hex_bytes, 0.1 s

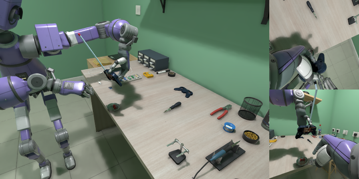R -220 408 651, 38 79 48, 92 -33 -19, 9, tips 14 30 124, 15 64 125, 6 44 74, -10 40 66. L -100 325 693, -65 50 -58, -41 -87 -29, 37, tips 15 -18 124, 21 -64 125, 4 -76 125, -12 -76 121. Camera 550, 0 50 86, 100 -1 0

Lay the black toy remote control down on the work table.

800800800800800800E9C8008008008008008008008008008008008008507797F886175894CC4F800800800800800800800800800800800800
